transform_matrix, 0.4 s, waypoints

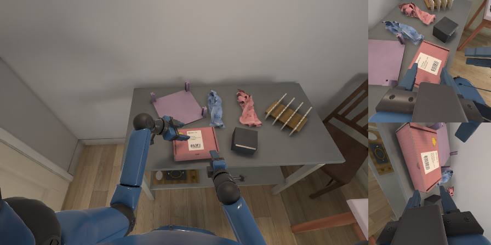R 452 -85 142, 80 16 -57, 56 11 82, 50. L 542 57 200, 35 -62 -70, -90 -43 -8, 60. Base. Camera 102 8 891, 58 6 -81, 11 -99 0
right matrix: -0.197 0.561 0.804 0.452 0.980 0.108 0.165 -0.085 0.005 0.821 -0.571 0.142; gripper: 0.050
left matrix: 0.252 -0.901 0.353 0.542 -0.662 -0.427 -0.616 0.057 0.706 -0.079 -0.704 0.200; gripper: 0.060
base: 0.000 0.000 0.000

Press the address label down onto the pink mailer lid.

done
